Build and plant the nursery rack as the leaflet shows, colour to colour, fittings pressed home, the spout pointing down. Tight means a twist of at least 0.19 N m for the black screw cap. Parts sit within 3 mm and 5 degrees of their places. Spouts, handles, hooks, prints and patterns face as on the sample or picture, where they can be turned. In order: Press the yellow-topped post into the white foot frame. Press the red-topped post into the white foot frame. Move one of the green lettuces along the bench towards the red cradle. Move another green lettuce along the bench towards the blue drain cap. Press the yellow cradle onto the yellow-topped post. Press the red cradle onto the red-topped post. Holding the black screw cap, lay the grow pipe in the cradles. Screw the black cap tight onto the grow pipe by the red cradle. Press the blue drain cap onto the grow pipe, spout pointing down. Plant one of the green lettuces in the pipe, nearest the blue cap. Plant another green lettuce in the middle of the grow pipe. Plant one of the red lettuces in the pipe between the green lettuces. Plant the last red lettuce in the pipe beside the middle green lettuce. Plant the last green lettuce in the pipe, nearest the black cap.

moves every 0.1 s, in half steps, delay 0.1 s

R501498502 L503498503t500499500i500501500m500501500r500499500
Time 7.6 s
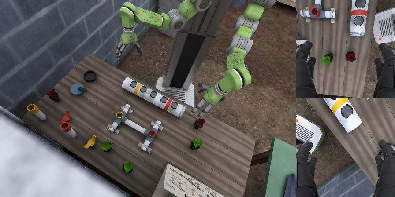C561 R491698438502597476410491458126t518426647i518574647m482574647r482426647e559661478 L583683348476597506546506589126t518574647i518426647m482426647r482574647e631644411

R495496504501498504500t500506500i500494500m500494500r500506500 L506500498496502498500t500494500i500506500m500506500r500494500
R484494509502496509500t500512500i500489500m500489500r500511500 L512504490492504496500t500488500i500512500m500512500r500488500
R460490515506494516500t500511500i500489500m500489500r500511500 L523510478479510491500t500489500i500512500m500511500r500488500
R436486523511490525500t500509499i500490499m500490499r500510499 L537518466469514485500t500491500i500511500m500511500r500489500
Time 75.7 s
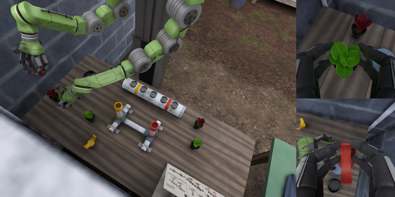C561 R382672381487588455404500528015t518485646i518516646m482520647r482480646e443655451 L400724370436576509514500599045t518531646i518470646m482469647r482531646e508665399

hold
L504498500
Lr500492499
hold
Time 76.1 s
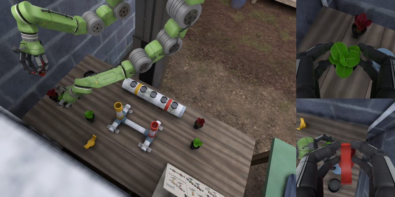C561 R382672381487588455404500528015t518485646i518516646m482520647r482480646e443655451 L400723369436576509514500599045t518531646i518470646m482469647r482531646e509665399

hold
L503506501m500508499e496486497
L503514501e496488497
L503526501
Ri499456467m499449462r499550464 L505538502499500503500m500508498
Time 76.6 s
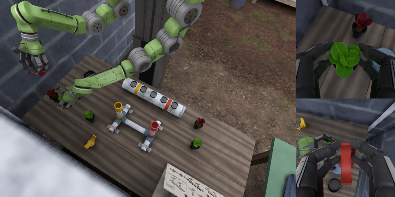C561 R382672381487588455404500528015t518485646i518516646m482520647r482480646e444654451 L400725369436576509515500599045t518531646i518470646m482469647r482531647e508664399

L503536501
L504536503
L504526503501500502500
L503516501t500503501i500496500m500504499r500495499
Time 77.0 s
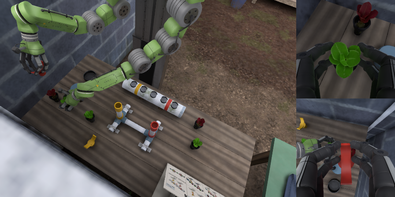C561 R382672381487588455404500528015t518485646i518516646m482520647r482480647e444654451 L400732369435576509515500599045t518531646i518470646m482469646r482531647e507665398

Lt500507500i500492500m500499499r500500499
Lt500507500m500498499r500502499
Lm500497499r500503499
Lm500497500r500504500
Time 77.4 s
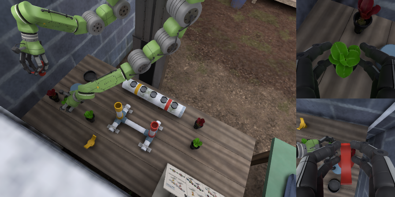C561 R382672381487588455404500528015t518485646i518516646m482520647r482480647e444654451 L400735370435575510515500599057t518536646i518464647m482468646r482532646e507666398

Lm500496500r500504500
Lm500496501r500504501
hold
hold
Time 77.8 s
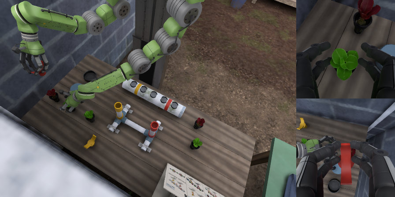C561 R382672381487588455404500528015t518485646i518516646m482520647r482480647e444654451 L400735370435575510515500599060t518538646i518462646m482464646r482536646e507666398

hold
hold
hold
hold
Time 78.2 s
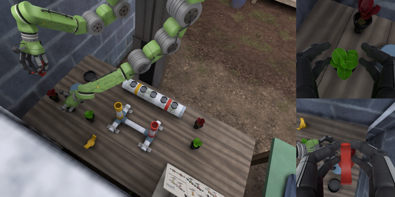C561 R382672381487588455404500528015t518485646i518516646m482520647r482480647e444654451 L400735370435575510515500599060t518538646i518462646m482462647r482538647e507666398

hold
L505498502r500501500
L512492501t500503500i500497500m500497500r500503500
L524482498
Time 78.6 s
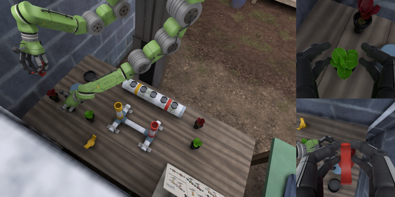C561 R382672381487588455404500528015t518485646i518516646m482520647r482480647e444654451 L401735370435575510515500599060t518538646i518462646m482462647r482538647e507666398

L545468494
L561456490500498500500t500497500i500503500m500503500r500497500
Ri499456467m499449461r499550463 L566444478501490497500t500495500i500505500m500505500r500495500
L560438468503480496500t500495500r500495500
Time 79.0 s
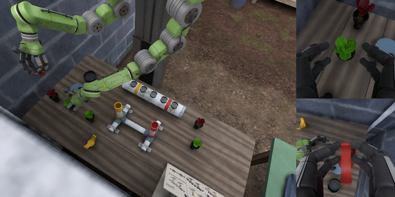C561 R382672381487588455404500528015t518485646i518516646m482520647r482480647e444654451 L408730368435575509514500599064t518540646i518460646m482460647r482540647e516668400

L544444456503472494500t500495500i500505500m500505500r500495500
L532458449504466491500i500505500m500505500r500495500
L524470444504464491500t500499500i500502500m500502500r500498500
L525480441503464494500t500497499i500504499m500504499r500495499
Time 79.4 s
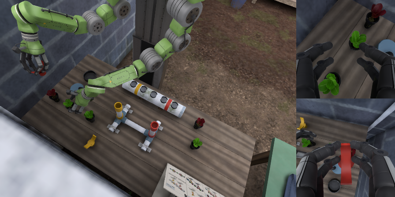C561 R383672381487588455404500528015t518485646i518516646m482520647r482480647e444654451 L419718358438578497492497600051t518533646i518467647m482467647r482533647e522667402

Rt501531483i499456468m499449462r499550463 L527488440503464494500t500499500i500499500m500499500r500501500
Ri499456468m499449462r499550463 L528492442503462494500i500499500m500499500r500501500
Ri499456468m499449462r499550463 L529494444502462492500t500501501
Ri499456468m499449462r499550463 L530498445502464492500
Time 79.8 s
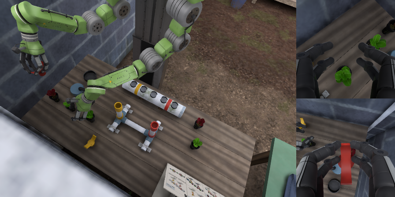C561 R382672381487588455404500528015t519485646i518516646m482520647r482480647e444654451 L424716345444581484466495594049t518532646i518467646m482467646r482533647e522664400

Ri499456468m499449462r499550463 L531500447502464492500
Ri499456468m499449462r499550463 L531504447502464492500
L533508448501462493500
L534514450502464495500
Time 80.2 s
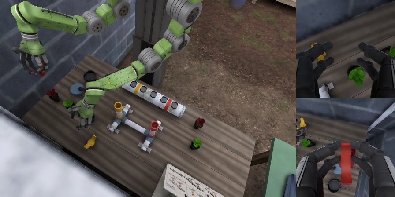C561 R382672381487588455404500528015t519485646i518516646m482520647r482480647e444654451 L430717333455585472443496582050t518533647i518467646m482467646r482533647e520662398

L537520451503464494500
L538520448502464492500
L535520451501466493500
L531518461499470494500
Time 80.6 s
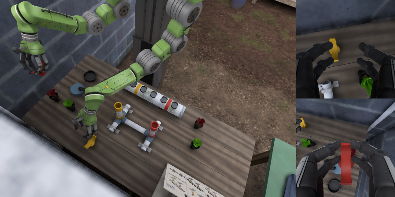C561 R383672381487588455404500528015t519485646i518516646m482520647r482480647e444654451 L437720323466587465425497566050t518533647i518467646m482467646r482533647e518661394

L523512472500478496500
L516506483501486497500
R504498503
hold
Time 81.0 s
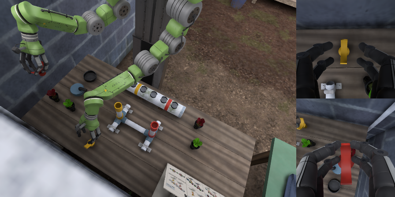C561 R382672381487588455404500528015t519485646i518516646m482520647r482480647e444654451 L442724316475589460415500552050t518533647i518467646m482467646r482533647e516660391

hold
L503498501
L503500501
L504512498
L502526495
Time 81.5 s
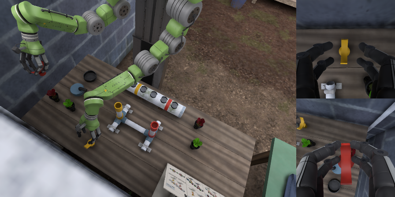C561 R383672381487588455404500528015t519485646i518516646m482520647r482480647e444654451 L442724316476588460415500552050t518533647i518467646m482467646r482533647e516660391

L501546490500502500500
L497560486t500498500i500502500m500502500r500498500
L496566484498502501500t500494499i500508499m500508499r500492499
L493558483t500498500i500502500m500502500r500498500
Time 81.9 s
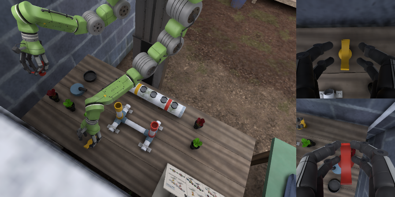C561 R383672381487588455404500528015t519485646i518516646m482520647r482480647e444654451 L441735313475589461415500553048t518532647i518468646m482468646r482532647e514661388

L495542487t500494499i500507499m500507499r500493499
L496524493t500500501i500499501m500499501r500501501
L501512497t500501500r500501500
hold
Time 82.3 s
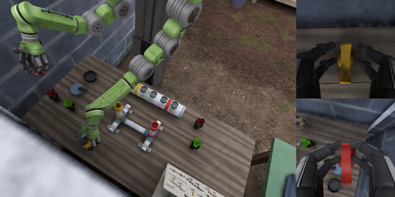C561 R382672381487588455404500528015t519485646i518516646m482520647r482480647e444654451 L440743311475588460415500553040t518528647i518472646m482472646r482528646e510661384

Lm500499500
Lt500497500i500503500m500503500r500497500
Lt500491500i500509500m500509500r500491500
Lt500488500i500512500m500512500r500489500
